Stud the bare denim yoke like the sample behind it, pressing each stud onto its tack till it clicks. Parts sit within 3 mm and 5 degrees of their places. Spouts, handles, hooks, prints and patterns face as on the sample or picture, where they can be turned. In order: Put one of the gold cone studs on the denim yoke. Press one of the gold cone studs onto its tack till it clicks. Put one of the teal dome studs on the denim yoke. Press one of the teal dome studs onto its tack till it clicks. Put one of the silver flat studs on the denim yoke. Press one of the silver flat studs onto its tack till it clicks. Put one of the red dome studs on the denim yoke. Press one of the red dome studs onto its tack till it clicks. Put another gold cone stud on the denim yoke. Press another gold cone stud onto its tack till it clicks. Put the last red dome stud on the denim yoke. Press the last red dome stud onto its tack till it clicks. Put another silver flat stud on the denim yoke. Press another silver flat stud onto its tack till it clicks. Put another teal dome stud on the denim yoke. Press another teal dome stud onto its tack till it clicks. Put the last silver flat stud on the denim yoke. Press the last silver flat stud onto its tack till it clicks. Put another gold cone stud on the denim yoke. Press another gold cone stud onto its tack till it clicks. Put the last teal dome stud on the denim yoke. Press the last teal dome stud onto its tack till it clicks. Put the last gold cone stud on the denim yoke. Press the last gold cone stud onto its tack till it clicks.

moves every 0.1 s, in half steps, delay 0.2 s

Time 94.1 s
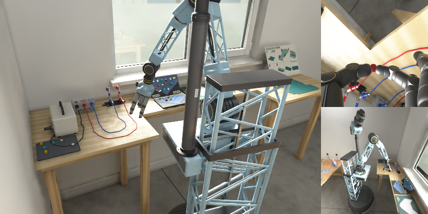C527 R476670595480596520469514406008t500481658i530595676m500512660r470597676e546510542

R575504595497518494500e523510536
R573504593492518491500e523516544
R570504596485516490500e529524559
R570506599478516488500e532536577
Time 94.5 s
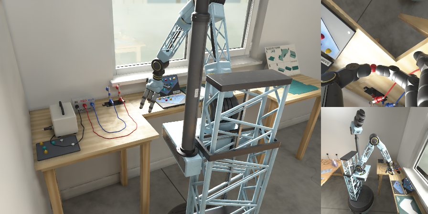C527 R491671614486597520459512410008t500481658i530595676m500512660r470597676e552512550

R567508602473514487500
R565508602475512488500
R565512602479510490500
R565512602487506493500
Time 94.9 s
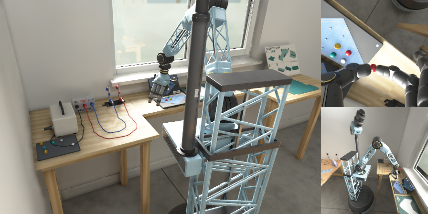C527 R505672633496600503451501413008t500481658i530595676m500512660r470597676e559521567

R565514602494504497500
R560514595
R555516583
R540520562
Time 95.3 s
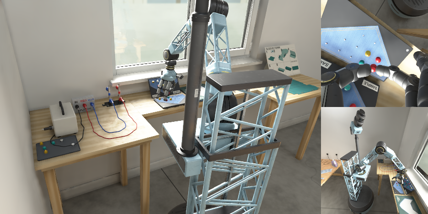C527 R518675653498600496448496415008t500481658i530595676m500512660r470597676e565530580

R523526539
R511518517501500499500
hold
hold
